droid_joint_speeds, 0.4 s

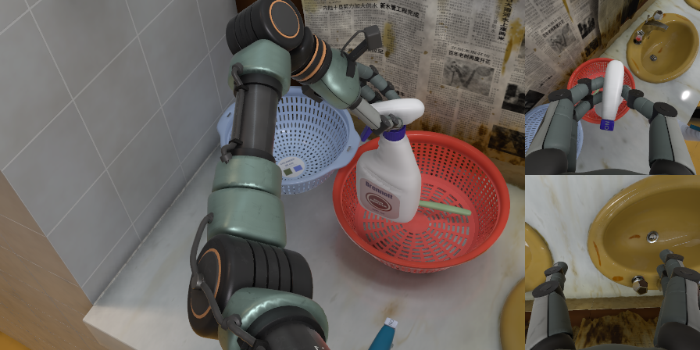R joints 27 0 88 0 -115 -90, 546 -237 213, 0 0 -100, 0 100 0, 126, tips 0 -75 146, 12 74 147, -12 74 147. L joints 38 47 60 78 -92 21, 609 483 351, 41 -54 -74, -80 -60 0, 18, tips 0 18 145, 12 -17 146, -12 -17 146. Torso joints 885. Camera 18 267 982, 51 39 -77, 49 -86 -11

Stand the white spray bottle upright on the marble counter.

[0.01, 0.01, -0.02, 0.01, 0.01, 0.00, 0.00, 0.000, 0.000, 0.000, 0.000, 0.000, 0.000, 0.000, 0.000, 0.000, -0.57, 0.56, 0.14, 0.71, 0.12, -0.23, 0.97, 0.000, 0.000, 0.000, 0.000, 0.000, 0.000, 0.000, 0.000, 0.000, 0.000]
